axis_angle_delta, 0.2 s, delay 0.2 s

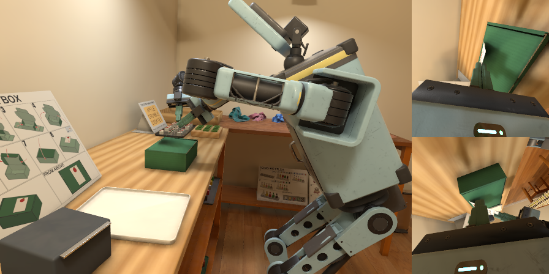R 569 -134 145, -11 61 -78, -99 0 14, 0. L 526 -4 147, 77 0 -64, -64 0 -77, 0. Base. Camera 287 994 326, 13 -97 -22, -99 -15 5

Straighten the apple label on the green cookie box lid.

right position: 0.2 3.4 -1.5
left position: -1.9 0.0 -2.6
base: 0.0 0.0 0.0
